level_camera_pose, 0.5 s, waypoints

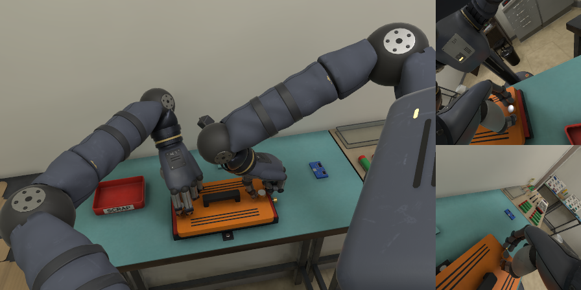R 63 557 485, -1 100 0, 90 0 43, 23, tips 15 27 124, 24 66 125, 6 65 125, -10 40 66, -22 39 60. L -120 557 457, 0 100 0, -40 0 91, 23, tips 14 -28 124, 24 -66 126, 6 -66 125, -10 -40 66, -22 -39 59. Base. Camera 608, -4 65 76, 100 6 0
R516639371499600500590500543023t500500500i500500500m500500500r500500500l500500500 L470639364500600500460500591023t500500500i500500500m500500500r500500500l500500500 B500500500

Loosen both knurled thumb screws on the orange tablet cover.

R516639371499600500590501544011t500506500i500492500m500494500 L470639364500600500458500591011t501494501i499508500m500507500l501500500
